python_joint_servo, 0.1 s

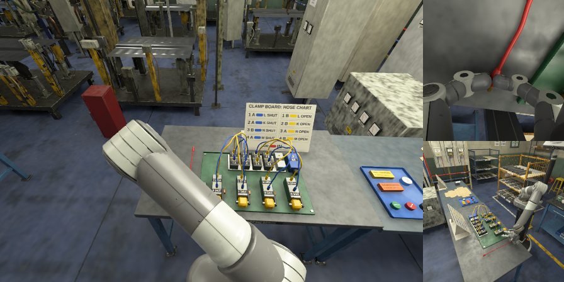R joints -46 54 -25 108 16 36 84, 503 174 15, -5 -17 -98, 7 -98 17, 1, tips 0 -15 158, 30 125 157, 0 9 160, -30 135 146. Torso joints 893. Base. Head -13 45. Camera 19 141 904, 69 -16 -71, -22 -97 0
arm.servo_j([-0.807, 0.935, -0.431, 1.882, 0.271, 0.632, 1.475])
arm.gripper.move(0.001)
arm.move_thumb(0.000, -0.015, 0.158)
arm.move_index(0.030, 0.125, 0.157)
arm.move_middle(0.000, 0.009, 0.160)
arm.move_ring(-0.030, 0.135, 0.146)
torso.move(0.893)
base.move(0.000, 0.000, 0.000)
head.move(-0.225, 0.789)

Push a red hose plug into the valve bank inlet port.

arm.servo_j([-0.660, 0.902, -0.317, 1.935, 0.367, 0.529, 1.378])
arm.move_thumb(0.000, -0.011, 0.158)
arm.move_middle(0.000, 0.007, 0.160)
arm.move_ring(-0.030, 0.124, 0.157)
